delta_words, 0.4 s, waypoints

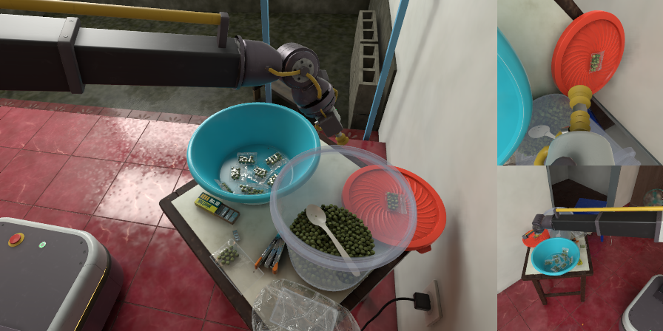R 152 475 453, 51 85 -14, 86 -50 12, 40. Camera 615, -6 76 65, 100 8 0

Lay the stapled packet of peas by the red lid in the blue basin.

R right 101 down 39 near 57 tipnear 3 cw 5 tipleft 5
